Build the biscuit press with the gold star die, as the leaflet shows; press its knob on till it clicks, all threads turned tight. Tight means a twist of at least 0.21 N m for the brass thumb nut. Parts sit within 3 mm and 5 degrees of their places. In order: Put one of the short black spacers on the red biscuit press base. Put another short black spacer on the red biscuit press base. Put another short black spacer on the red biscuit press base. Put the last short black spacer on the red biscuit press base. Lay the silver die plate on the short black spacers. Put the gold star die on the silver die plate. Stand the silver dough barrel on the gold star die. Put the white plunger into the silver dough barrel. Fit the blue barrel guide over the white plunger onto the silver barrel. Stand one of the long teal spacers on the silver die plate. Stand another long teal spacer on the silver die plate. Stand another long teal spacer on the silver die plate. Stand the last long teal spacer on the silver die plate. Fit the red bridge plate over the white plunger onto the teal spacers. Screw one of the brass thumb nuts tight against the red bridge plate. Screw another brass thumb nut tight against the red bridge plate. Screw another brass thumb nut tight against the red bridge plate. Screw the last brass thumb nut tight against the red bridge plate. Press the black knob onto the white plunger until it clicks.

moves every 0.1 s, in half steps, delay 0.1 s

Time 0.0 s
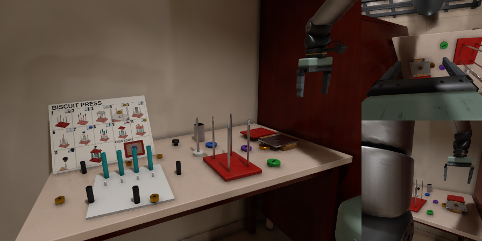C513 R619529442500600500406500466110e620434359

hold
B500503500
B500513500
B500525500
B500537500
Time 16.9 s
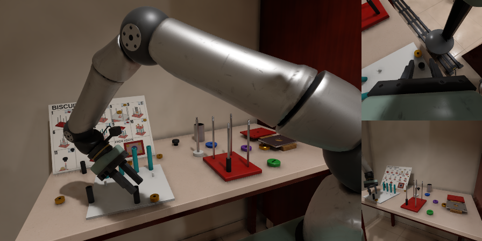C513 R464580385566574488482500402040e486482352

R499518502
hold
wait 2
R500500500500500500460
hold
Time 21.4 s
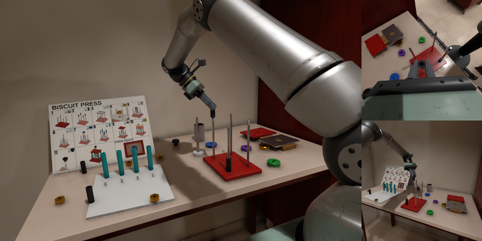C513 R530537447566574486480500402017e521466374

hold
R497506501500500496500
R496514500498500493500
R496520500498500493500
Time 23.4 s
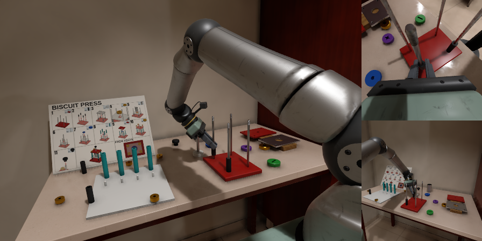C513 R530577447566574487480500402017e515483384

hold
hold
R500500500
hold
R500500500500500500514
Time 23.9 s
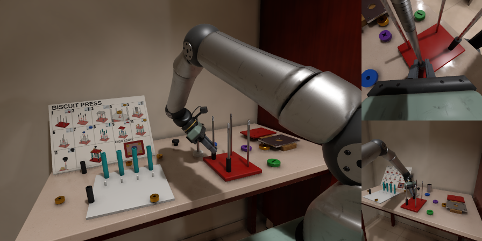C513 R530580447566574487480500402017e515485385

hold
hold
hold
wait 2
R482480502500504500510
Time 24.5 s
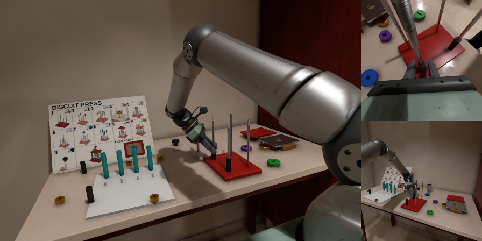C513 R530580447566574487480500402031e515485385

R458460503500508500500
R434450493500518500500
R417450480500528500500
R406458465500536500500
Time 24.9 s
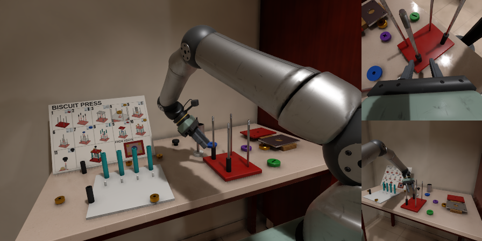C513 R517570446563574478467501406041e512487384

R402468453498542499500
R401478446498546499500
R402486444500550500500
R401490440500554500500
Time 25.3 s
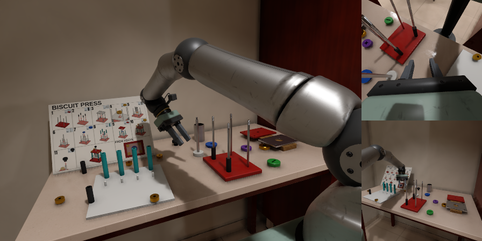C513 R498565436554574461441500419041e508492384

R402496438499556502500
R401498435499558502500
R402500433500558500500
R402504433500558500500
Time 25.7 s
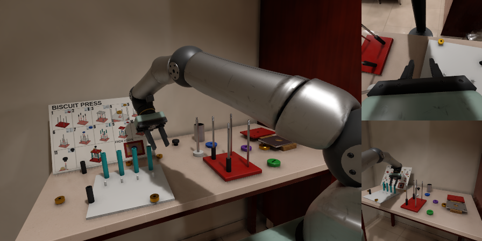C513 R476564422533574442413500451041e505496384

R401506435499558502500
R403508436499556502500
R403510436500554500500e483468467
R403512434500552500500
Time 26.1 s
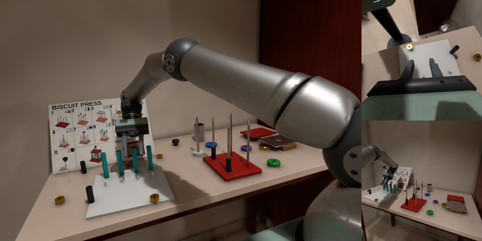C513 R455565408507574433400500490041e503492380

R405514435499548502500
R409516436499542502500
R414518440502536501500
R431518451502526501500
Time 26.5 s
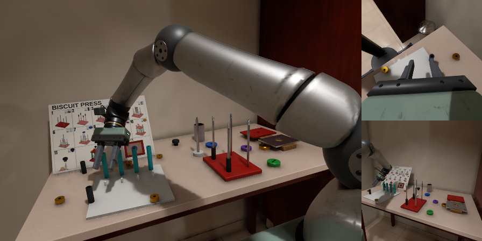C513 R434568393484574435403501524041e499486372

R454518465500516500500
R477526482500508500500
R491530494
R499520502
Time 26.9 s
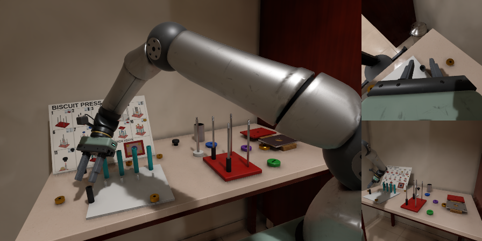C513 R425573387477574437406501534041e495486368

hold
hold
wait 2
R504516501
R503530503
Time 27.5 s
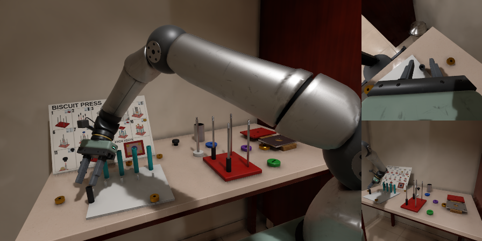C513 R425575387477574437406500534041e495488369

R503536503
R499532502
R500522500
R500508500
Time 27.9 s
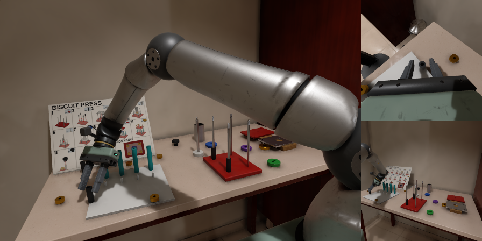C513 R426582388477574437406500534041e494491370

hold
hold
R500500500500500500460
hold
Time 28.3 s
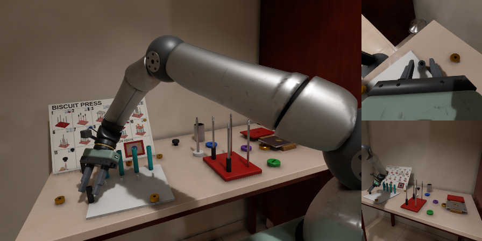C513 R426583388477574437406500534041e494492370

hold
hold
hold
hold
R502476501
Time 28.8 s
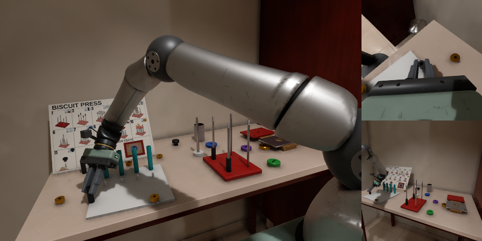C513 R426583388477574437406500534017e494492370

R510452502
R531438508e520450488
R554436517e530442490
R573438522
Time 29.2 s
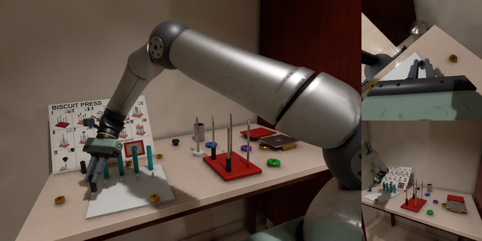C513 R431573389477574437406500535017e496485369

R585444525500502500500
R591450525
R591452525
R593456526
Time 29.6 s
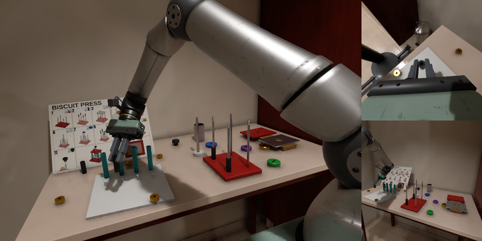C513 R449560394476574438407500536017e507471368

R595458527
R595460527
R594462528
R595464527
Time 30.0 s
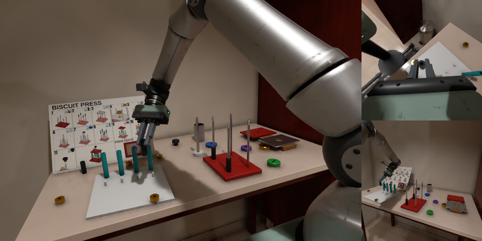C513 R470551400476574438407500536017e518462368

R597464527e537476498
R597466527e535480499
R597468527
R599468528498502499500
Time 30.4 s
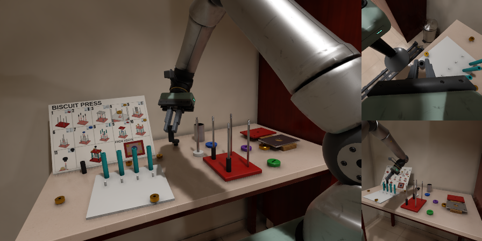C513 R492543406476574438407500536017e527456367

R599468528
R597470527
R597472527
R599474528
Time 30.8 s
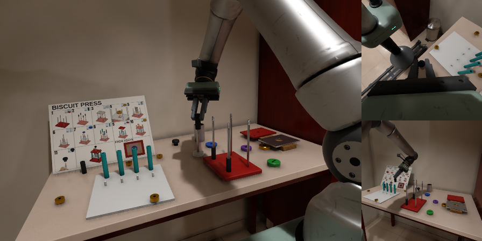C513 R513536412475574437407500537017e536453368

R600474529
R600476529
R599480528
R597484527
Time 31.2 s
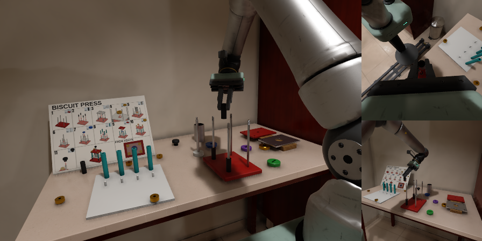C513 R536531419475574437407500537017e545453371

R593490526
R574500520
R548508515
R523522507501500498500e501512513
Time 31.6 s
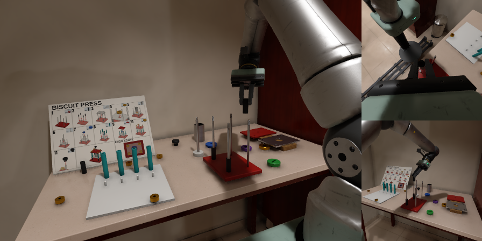C513 R554529424475574437407500537017e552456376

R507530503e494510510
R500522500e496506505
Re499502502
hold
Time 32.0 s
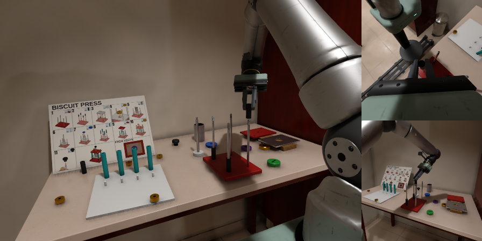C513 R556534425476574438407500537017e552458379

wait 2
R502506501
R502512501
R502514501
R500512500
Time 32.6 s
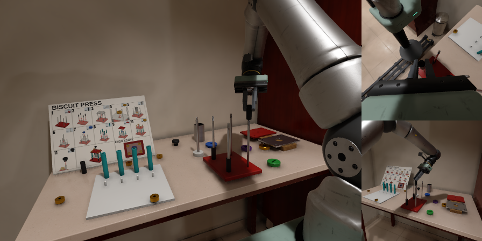C513 R556536425476574438407500537016e552458379

hold
R500502500
hold
hold
R501506503497500503500
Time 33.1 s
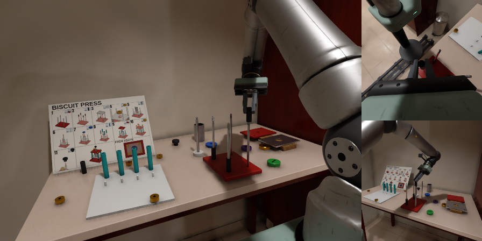C513 R556537425476574438407500537016e552459380

R502514505492500503500
R502518505
R501518503
R502512501
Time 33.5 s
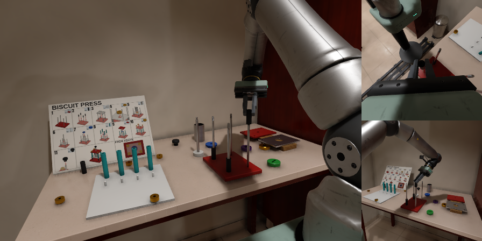C513 R556540425474571435407500537016e553462383

R501506503500500500500
hold
hold
R500514500505500498500
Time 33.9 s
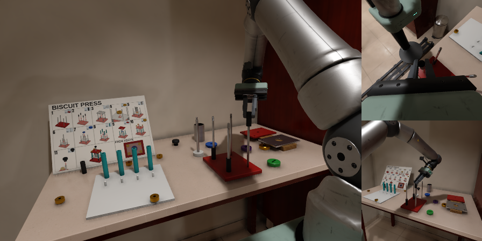C513 R556541425474571434407500537016e553463383

R501530498510500495500
R501550498
R500568500
R500582500
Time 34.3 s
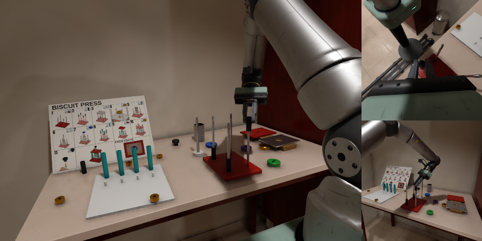C513 R556547425475574438407500537016e552463383

R500584500
R500586500
R500584500
R500574500
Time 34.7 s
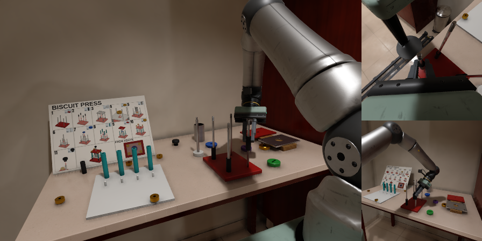C513 R556566425475574437407500537016e552471390

R500560500
R500540500e495524513
R500524500e493514508
hold
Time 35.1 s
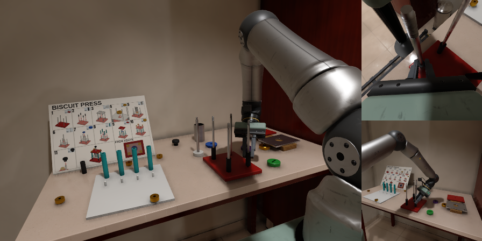C513 R556580425475574437407500537016e551479395

hold
hold
R500500500500500500514
hold
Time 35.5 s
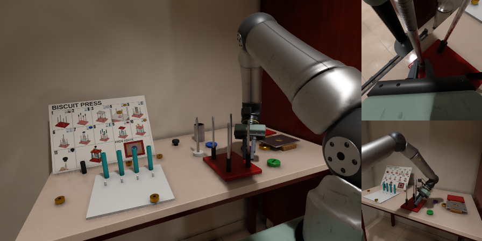C513 R556580425476574438407500537028e551479395

hold
hold
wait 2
R500474500500500500510
R500446500
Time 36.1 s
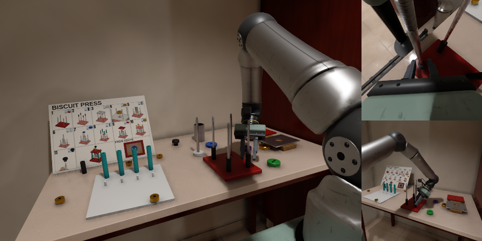C513 R556580425475574437407500537030e551479395

R500420500
R500404500
R500396500
R498396499500502500500
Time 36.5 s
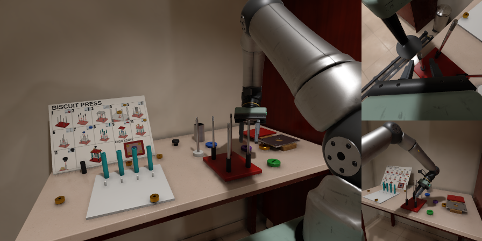C513 R556561425476574438407500537040e551470389

R493400502500504500500
R484404502500506500500
R462418504497510501500
R436434505497514501500
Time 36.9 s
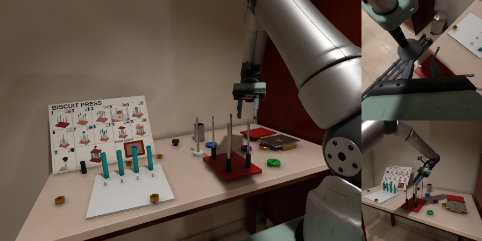C513 R553539425473575439408500540040e552460381

R414456507500518500500
R400472508500520500500
R395488510499522502500e464498488
R392500511499524502500
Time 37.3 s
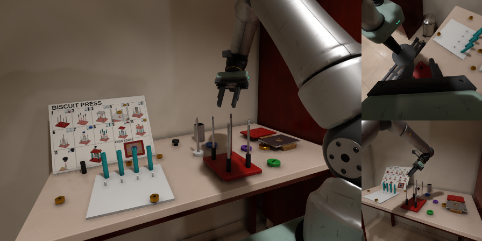C513 R534530427465574443415500553040e548456376

R391508509500524500500
R393512510500526500500
R393518510500526500500
R394520512502528501500
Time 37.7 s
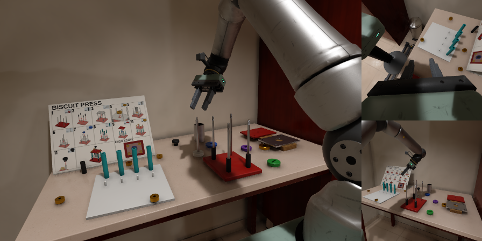C513 R510532429455574450426501568040e540456374

R394522512502528501500
R397524511502530501500
R397526511499530502500
R397528511499530502500
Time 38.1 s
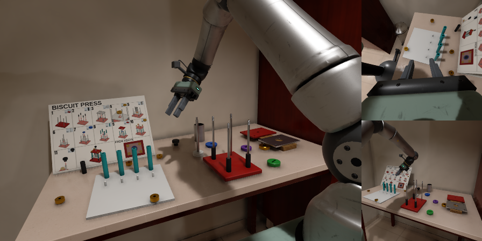C513 R484538431444574463445501584040e531458372

R398532514502530501500
R399532512502530501500e455516489
R401532512502530501500
R400534514501530498500
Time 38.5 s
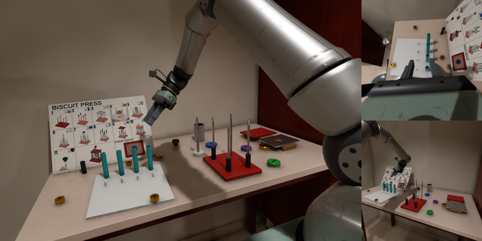C513 R464544434438574474462500593040e524461371

R401534512500528500500
R401536512502528501500
R402538513502528501500
R402538513502526501500
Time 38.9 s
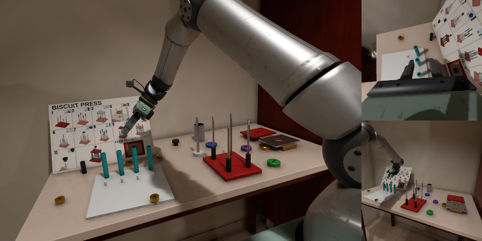C513 R439553437434574490486501599040e512468369

R402540513502524501500
R403540511502524501500
R405540512503522499500
R404542514503520499500
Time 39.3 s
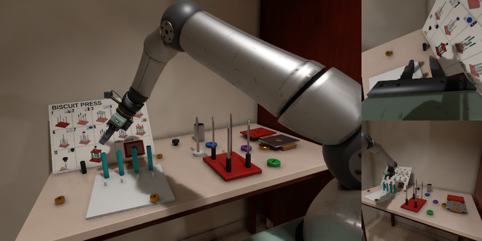C513 R417562439433574502504501600040e500480369

R405544512502520501500
R409544512502518501500
R427538510502512501500
R448532507502508501500
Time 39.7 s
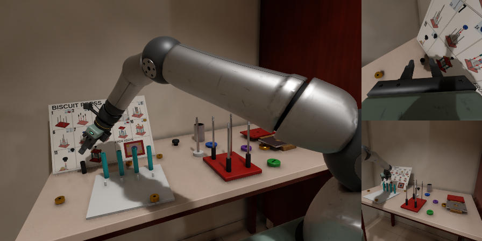C513 R398571441434574510516501599040e490497368

R473530504
R491532501
R501520503
R501506503
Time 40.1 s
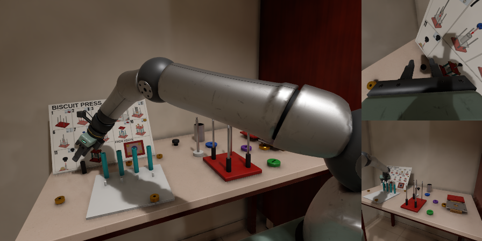C513 R395577441434574512518500598040e488503369

hold
hold
hold
R502514501
R503530503e495520502
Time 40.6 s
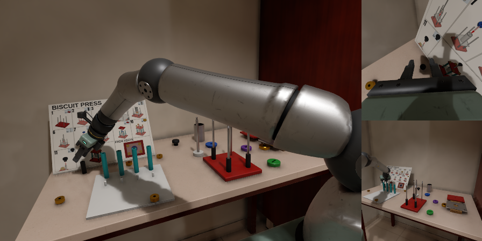C513 R395577442434574512518500598040e488503369

R503538503
R502534501
R502520501
R500508500
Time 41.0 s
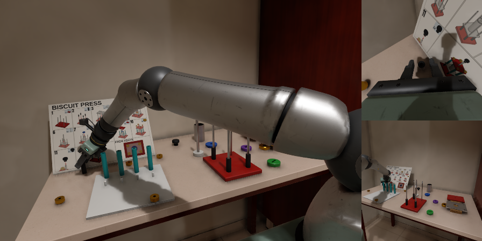C513 R395585442434574512518500598040e488508370

hold
hold
R500500500500500500460
hold
hold
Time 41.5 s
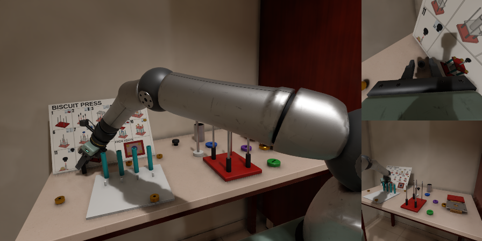C513 R395585442434574512518500598023e488508370

hold
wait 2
R506482502
R513464505
R534454513
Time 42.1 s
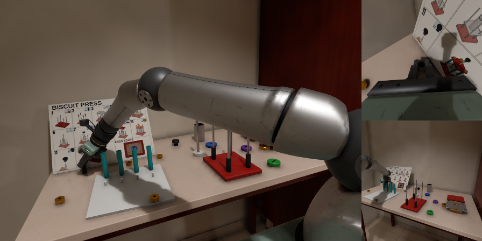C513 R396584442434574512518500598016e488507370

R557456520
R577454522
R591452521
R599454517e543424500
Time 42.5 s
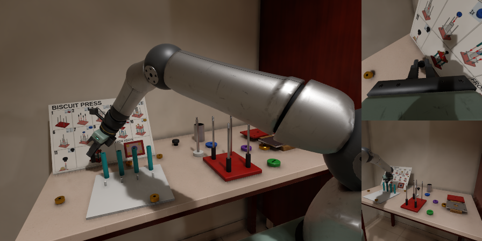C513 R410572447434574512518500598016e496489371

R601458516
R600460514
R601462512498502499500
R603462511
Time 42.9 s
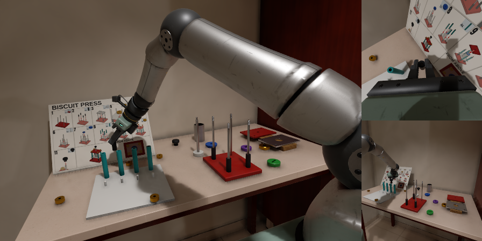C513 R432563450434574512518500598016e507474371

R603464511
R604466509
R603466506e544460492
R602466508
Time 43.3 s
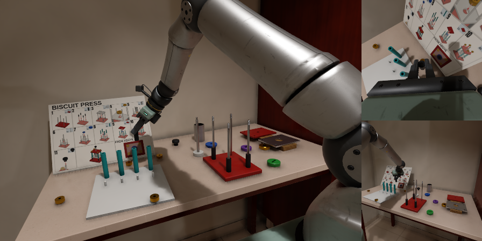C513 R452556452434574513519500598016e516466371

R602468508
R605468507
R606468505
R606468505500502500500
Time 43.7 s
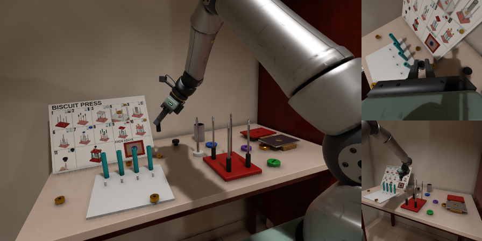C513 R478547453434574513519500598016e529457369

R606470505
R604472504
R606472505
R606470505e533488498
